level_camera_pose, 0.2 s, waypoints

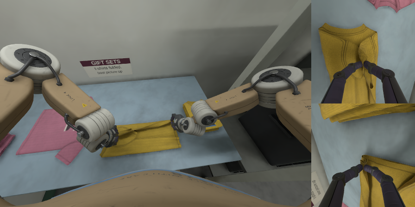R 102 573 304, -20 82 53, 10 56 -82, 0, tips 0 -8 147, 0 8 146. L -208 544 207, -5 92 39, -11 -39 92, 0, tips 0 8 146, 0 -8 146. Base. Head 0 52. Camera 618, 0 79 61, 100 0 0
R526643326480582553510556418000t500500500i500500500 L448636302495592539489461592000t500500500i500500500 B500500500 E500500

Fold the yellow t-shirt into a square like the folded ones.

R526647325479578559510562422000t500528483i500464477 L449644297495590543489456589001t500474485i500535476 B501500500
